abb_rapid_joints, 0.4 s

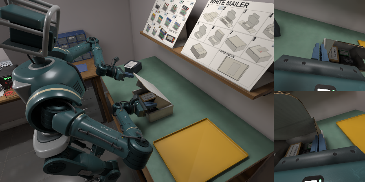R joints 65 45 -102 128 -20 -88 103, 484 -147 123, 97 -3 -22, -4 -100 -4, 2. L joints 90 41 -107 137 17 -91 104, 464 126 172, 88 0 -47, 1 -100 1, 5. Torso joints 365. Base. Camera 179 -697 703, 28 74 -61, 91 -41 -8
T_ROB_R: MoveAbsJ [64.7,44.6,-102.1,128.4,-20.4,-88.5,103.3], vmax, fine, tool0;
T_ROB_R: g_MoveTo 1.9;
T_ROB_L: MoveAbsJ [89.6,41.0,-106.5,136.6,16.6,-90.9,103.7], vmax, fine, tool0;
T_ROB_L: g_MoveTo 4.7;
Set_torso [365.3];
Set_base [0.0,0.0,0.0];

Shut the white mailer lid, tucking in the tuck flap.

T_ROB_R: MoveAbsJ [65.0,44.8,-101.7,127.1,-19.4,-86.3,103.5], vmax, fine, tool0;
T_ROB_R: g_MoveTo 0.0;
T_ROB_L: MoveAbsJ [98.7,41.1,-94.3,128.1,51.6,-85.6,90.3], vmax, fine, tool0;
T_ROB_L: g_MoveTo 0.0;
Set_base [0.0,0.1,0.0];
